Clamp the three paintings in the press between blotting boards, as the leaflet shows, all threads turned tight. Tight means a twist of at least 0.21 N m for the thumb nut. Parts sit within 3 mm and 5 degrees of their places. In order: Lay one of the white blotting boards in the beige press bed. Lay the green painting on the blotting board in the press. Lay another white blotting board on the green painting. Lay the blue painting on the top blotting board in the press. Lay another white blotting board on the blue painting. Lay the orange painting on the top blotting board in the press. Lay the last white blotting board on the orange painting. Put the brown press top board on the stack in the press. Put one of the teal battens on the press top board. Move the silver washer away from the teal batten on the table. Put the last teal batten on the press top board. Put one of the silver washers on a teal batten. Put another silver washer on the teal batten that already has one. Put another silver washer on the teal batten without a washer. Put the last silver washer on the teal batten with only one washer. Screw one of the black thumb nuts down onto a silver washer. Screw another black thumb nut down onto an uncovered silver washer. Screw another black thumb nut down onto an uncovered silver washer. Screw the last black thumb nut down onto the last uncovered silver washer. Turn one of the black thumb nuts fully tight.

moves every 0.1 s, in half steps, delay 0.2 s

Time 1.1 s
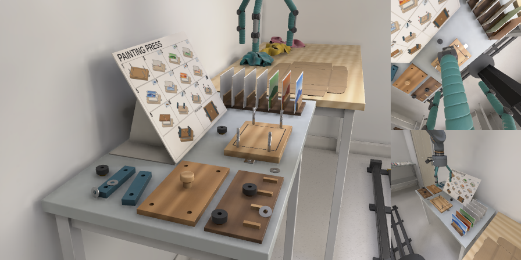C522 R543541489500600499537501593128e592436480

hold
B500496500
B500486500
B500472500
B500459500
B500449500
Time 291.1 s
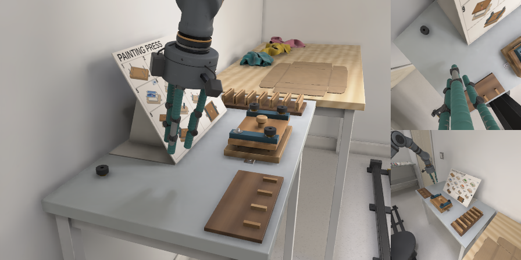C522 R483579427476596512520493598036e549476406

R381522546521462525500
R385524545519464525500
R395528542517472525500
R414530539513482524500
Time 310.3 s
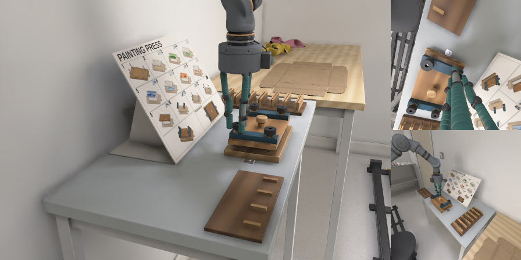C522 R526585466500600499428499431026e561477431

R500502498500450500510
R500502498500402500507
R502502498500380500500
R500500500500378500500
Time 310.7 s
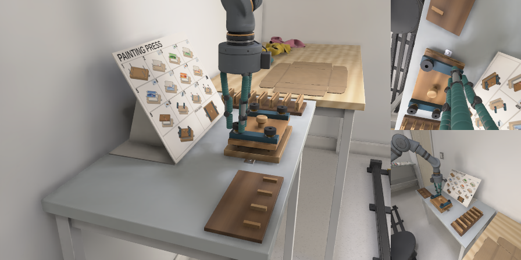C522 R526585466500600500445499416029e561477432

R500498500500380500500
R500500500500382500500
R498500500500380500500
R500500500498380500500
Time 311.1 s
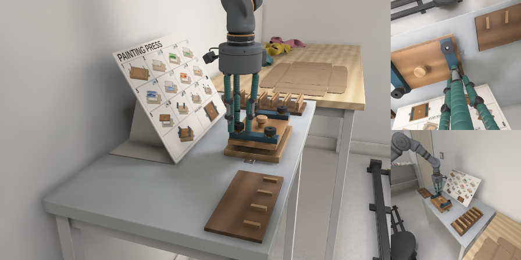C522 R526585465500600500530500405034e562475434

R500500500498382500500
R500500500500382500500
R500500500500382502500
R500500500500382500500
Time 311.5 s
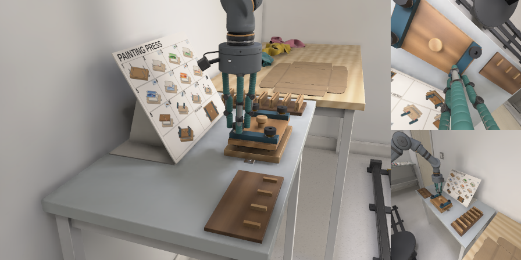C522 R526585465500600499593500463034e562474436

R500500502500382500500
R500500500500380500500
R500500500498382500500
R500500500498382500500
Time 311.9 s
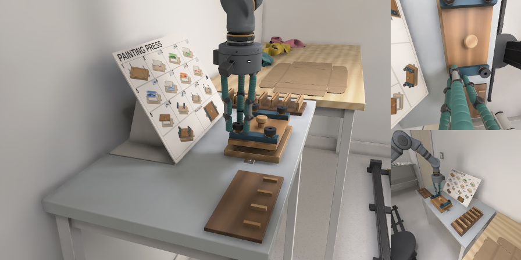C522 R526585466500600500593500538034e563474437

R500500500500382500500
R500500500500380500500
R500500500500380500500
R500500500500382500500
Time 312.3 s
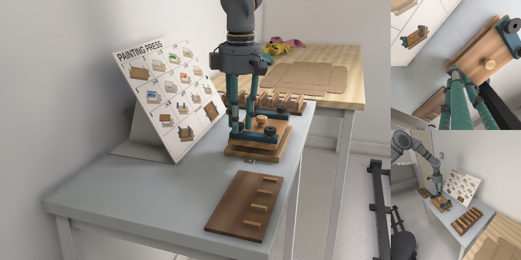C522 R526585465500600499519501598034e564474440

R500500500500382500500
R500500500500382500500
R500500500500382500500
R500500500500380500500
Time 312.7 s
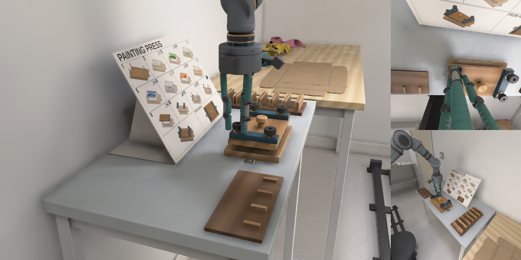C522 R526585465500600499446500584034e565474441

R500500500500380500500
R500500500500382500500
R500500500500382500500
R500500500500388500500
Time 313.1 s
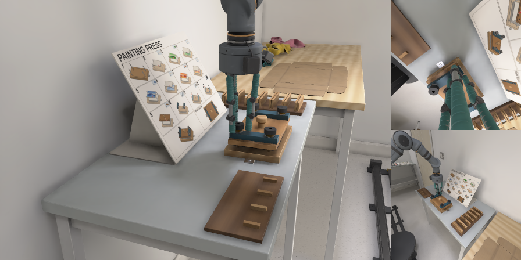C522 R526585465500600499401500511034e566474442

R500500500500430500500
R500500500500474500500
hold
hold
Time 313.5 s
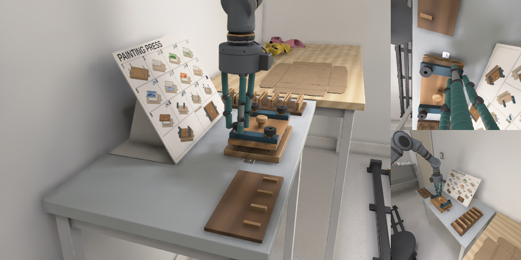C522 R526585466500600499420499441034e567475443

R500500500500550500466
R500500500500600500500
R500500500500618500500
R502502500498618500500
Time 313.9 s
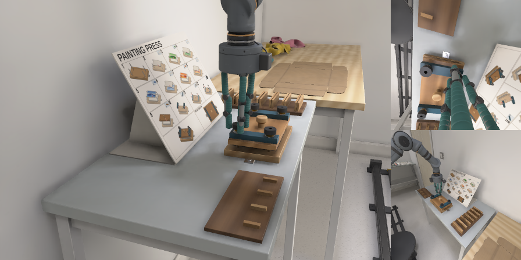C522 R526585466500600499408499461031e567474443

R500500498498620500500
R500500498498620500500
R500500498498618500500
R500500498498618500500
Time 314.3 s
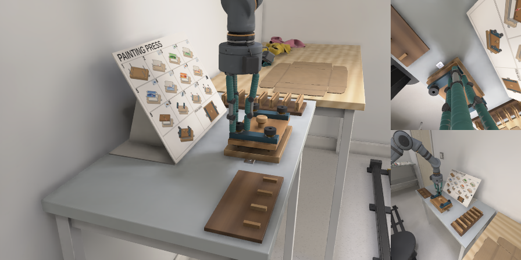C522 R526585466499600499411500546027e566474442

R500500498498620500500
R500502498498620500500
R500502498498620500500
R500502498498620500500
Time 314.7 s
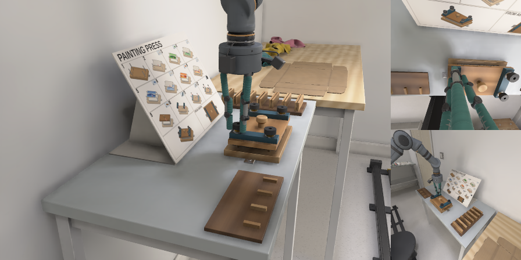C522 R526585466500600499479500598027e564474440

R500502498498618500500
R500502500500618500500
R500502500500620500500
R500502500500620500500
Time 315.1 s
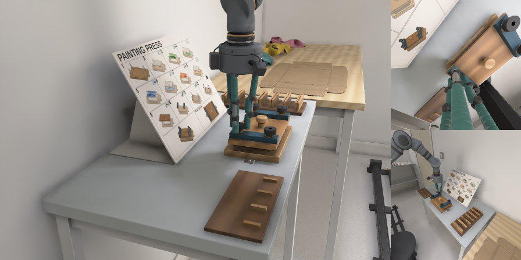C522 R526585466500600499562501579027e563474438

R500502500500618500500
R500502500500618500500
R500502500500618500500
R500502500500620500500
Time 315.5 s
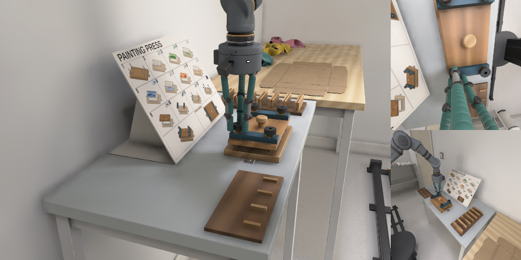C522 R526585465500600499600500502027e562474437

R502502500500620500500
R502502500500618500500
R502502500500618500500
R502502500500620500500
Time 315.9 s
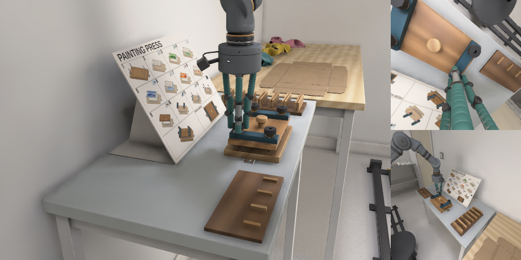C522 R526585465500600499565499424027e561475435

R502502500500620500500
R502502498500620500500
R502502498500618500500
R502502498500610500500
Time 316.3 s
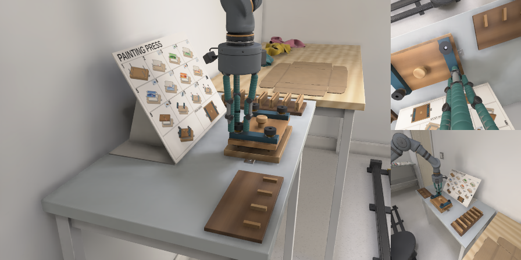C522 R526585466500600499483499401026e561477433

R502500498500570500500
R502500498500528500500
hold
hold
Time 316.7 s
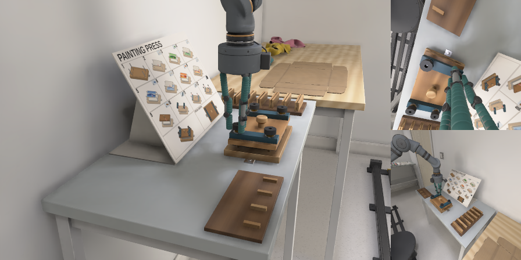C522 R526585466500600499428499431026e561478432

R500500500500500500500
hold
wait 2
R502500498500448500510
R502500498500400500507
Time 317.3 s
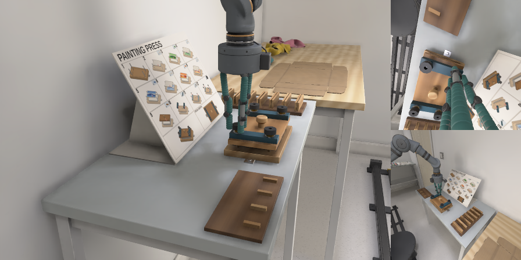C522 R526585466500600499427499432026e561478432

R502500500500382500500
R500500500500382500500
R498500500500380500500
R500500500500380500500
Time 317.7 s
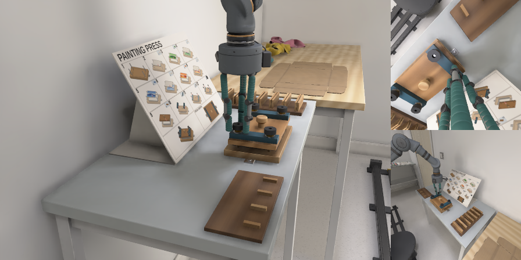C522 R526585465500600499475499403034e561477433

R500500502500382502500
R500500500500382502500
R500500500500380500500
R500500500500380500500
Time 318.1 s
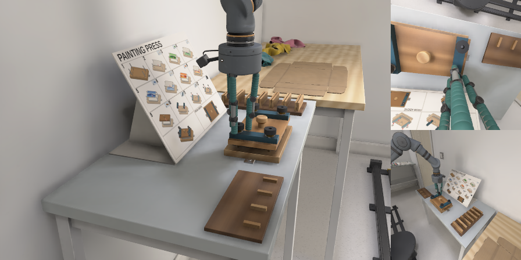C522 R526585465500600499559500419034e562475434

R500500500498382500500
R500500500498382500500
R500500500500382500500
R500500500500382500500
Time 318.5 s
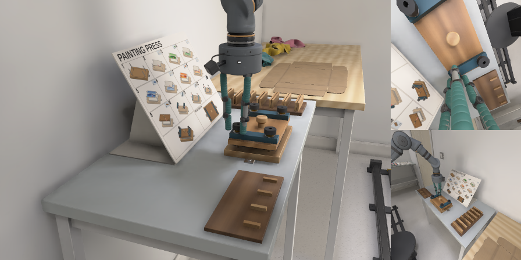C522 R526585465500600499600500505034e562474437

R500500500500382500500
R500500500500380500500
R500500500500380500500
R500500500500382500500
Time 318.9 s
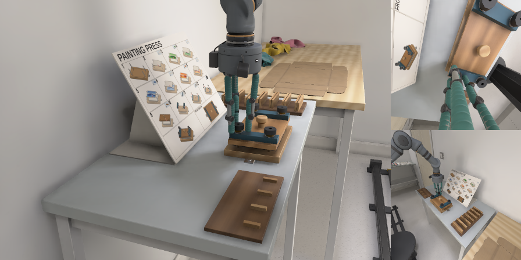C522 R526585465500600499560500580034e563474439

R500500500498382500500
R500500500498382500500
R500500500500380500500
R500500500500380500500
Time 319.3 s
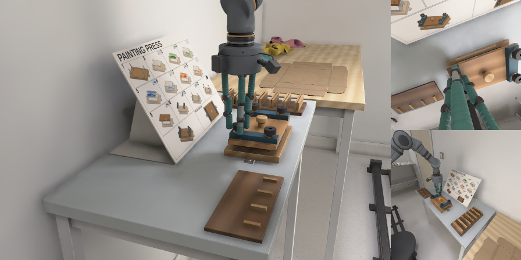C522 R526585465500600499476501597034e564474441

R500500500500382500500
R500500500500382500500
R500500500500382500500
R500500500500382500500
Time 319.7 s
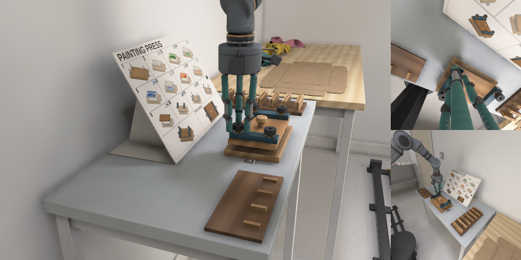C522 R526585465500600499410500543034e566474442

R500500500500380500500
R500500500500388500500
R500500500500430500500
R500500500498474500500
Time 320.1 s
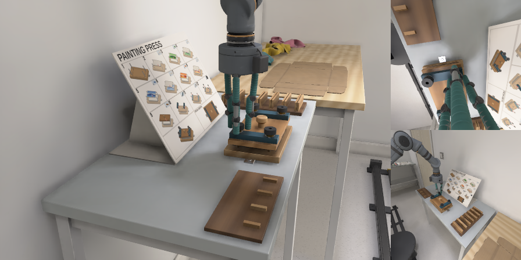C522 R526585465500600499409500458034e567475443

hold
hold
R500500500500550500466
R500500500500600500500
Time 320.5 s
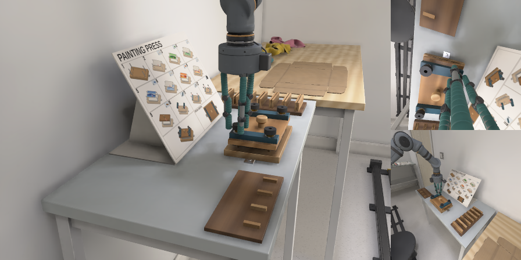C522 R526585465500600499420499440034e567475443

R500500500500618500500
R500500500500618500500
R500500500500620500500
R500500500500620500500
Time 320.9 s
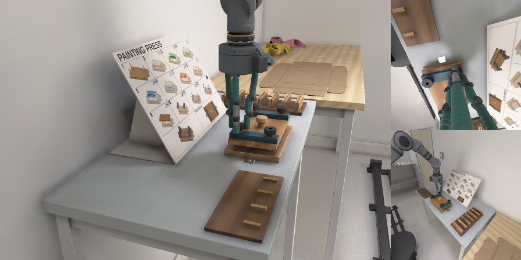C522 R526585466500600499400500504027e566474442

R500500500500620500500
R500500500500618500500
R500500500500618500500
R502500500498620500500
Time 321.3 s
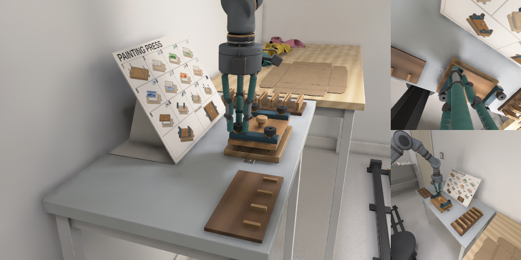C522 R526585466499600499440500580026e565474441

R502500500498620500500
R502500500500618500500
R502500500500618500500
R502500500498620500500
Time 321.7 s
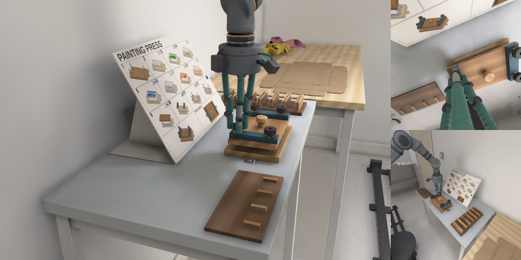C522 R526585466500600500523500597026e564474439

R502500500500620500500
R502500500500620500500
R502500498500620500500
R502500498500618502500
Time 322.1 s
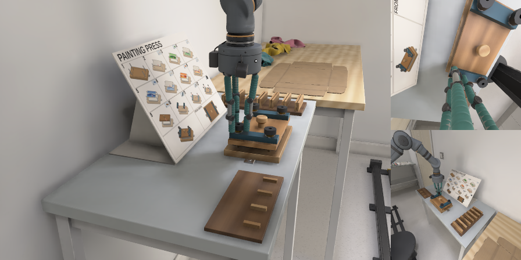C522 R526585466500600500590500544026e562474437

R502500498500618502500
R502502498500620500500
R502502498500620500500
R502502498500618500500
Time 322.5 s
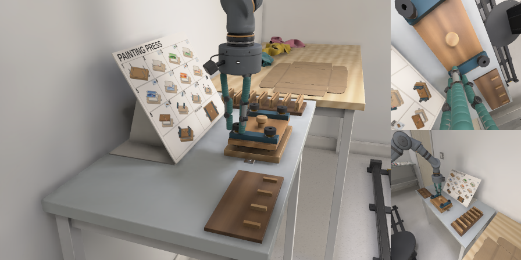C522 R526585466500600500591500459026e562475436

R502502498500618500500
R502502498500620500500
R500502498500620500500
R500502498500618500500
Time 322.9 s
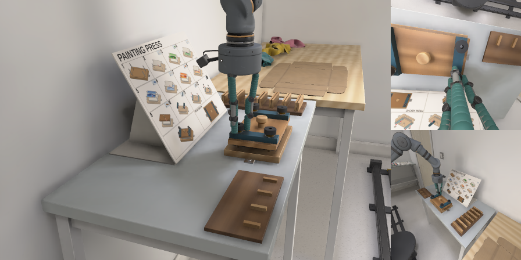C522 R526585466500600499527499404026e561476434

R500502498500618502500
R500500498500612502500
R500500498500572500500
hold
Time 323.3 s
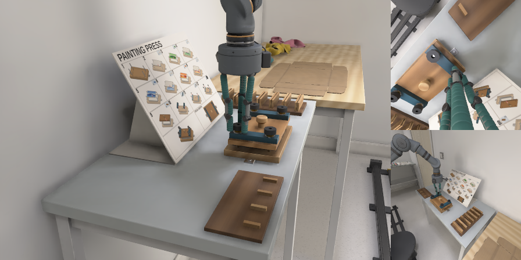C522 R526585466500600499443499418026e561478432

R500500500500504500500
hold
R500500500500492500510
R500500500500452500507
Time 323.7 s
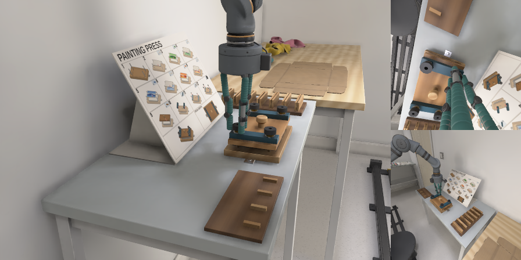C522 R526585466500600499427499432026e561478431

R500500500500408500500
R500500502500386500500
R500500500500384500500
R500500500500384502500
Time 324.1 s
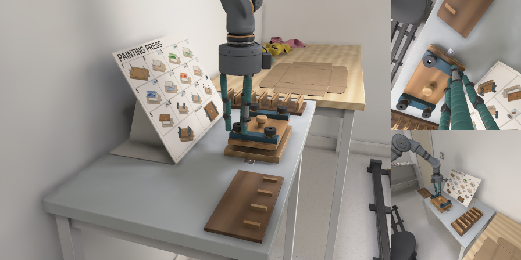C522 R526585465500600499464499407034e561477433

R500500500500384502500
R500500500500384500500
R500500500500384500500
R500500500500384500500
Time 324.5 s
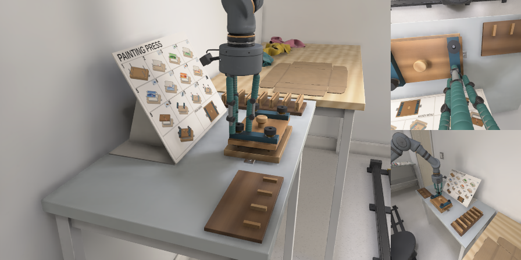C522 R526585466499600499547500412034e561475434

R500500500500384500500
R500500500500384500500
R500500500500384500500
R500500500500384500500
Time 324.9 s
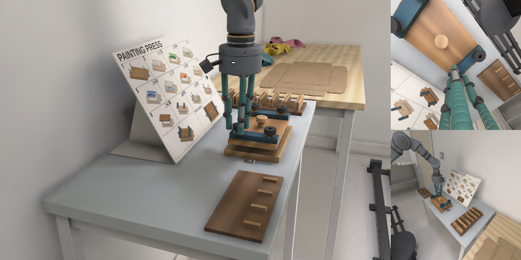C522 R526585465500600500598500478034e562475436

R500500500500384500500
R500500500500384500500
R500500500500384500500
R500500500500384500500
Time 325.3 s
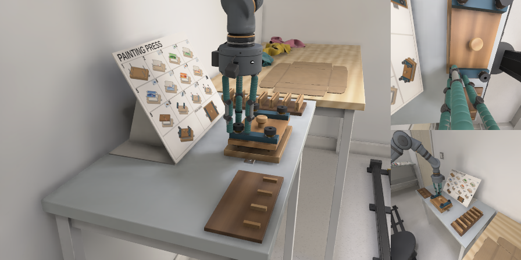C522 R526585465500600500580501560034e563474438

R500500500500384500500
R500500500500384500500
R500500500500384498500
R500500500500384498500
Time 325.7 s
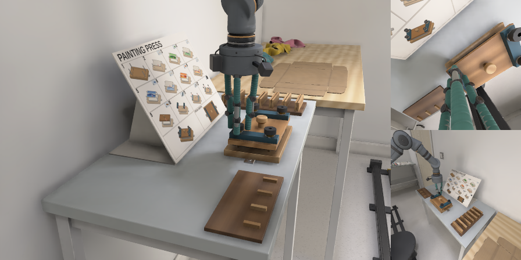C522 R526585465499600500507500600034e564474440

R500500500498392500500
R500500502498432500500
R500500500500476500500
hold
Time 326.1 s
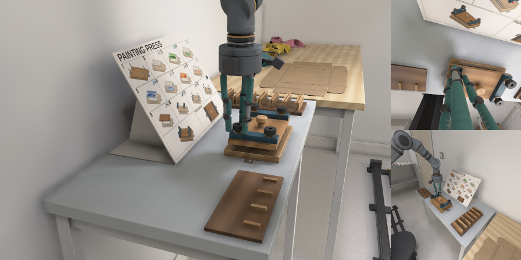C522 R526585465500600499438500579034e565474441

hold
R500500502500544500466
R500500502500586500500
R500500500500604500500
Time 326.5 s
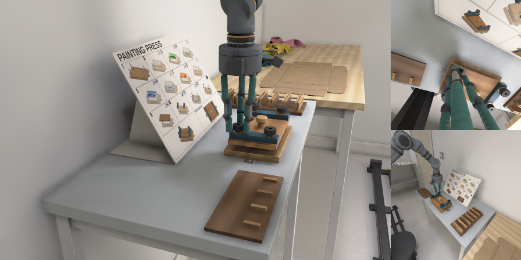C522 R526585465500600499430500572034e565474441

R500500498500604500500
R500500498500606500500
R500500498500606500500
R500500498500604500500
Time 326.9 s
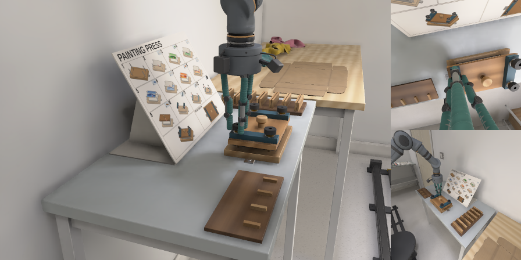C522 R526586466500600499502501600027e564474440

R500500498500604502500
R498500500500606502500
R498500500500606502500
R500500500500604502500
